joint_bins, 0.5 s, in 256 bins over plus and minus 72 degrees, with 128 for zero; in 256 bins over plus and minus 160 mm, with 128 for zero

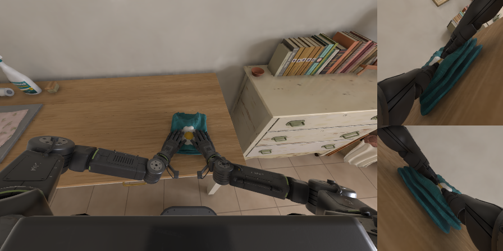R joints 23 41 -76 116 -29 -54 79, 421 -56 791, 39 14 -91, 86 30 42, 25, tips 47 87 62, 22 121 81, 4 129 85, -15 122 82, -33 103 72. L joints 56 39 -115 116 152 65 -74, 423 57 790, 40 -15 -90, -85 32 -43, 25, tips 47 -87 62, 22 -121 80, 4 -129 85, -15 -122 81, -33 -104 72. Torso joints 743. Base. Head 0 54. Camera 124 0 1403, 58 0 -81, 0 -100 0

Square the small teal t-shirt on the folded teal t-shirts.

127 128 128 126 127 129 129 75 128 128 128 128 127 128 128 128 129 128 128 128 128 128 128 127 127 128 126 127 127 129 77 128 128 128 128 129 129 128 128 128 128 128 128 128 128 128 128 128 128 128 128 128
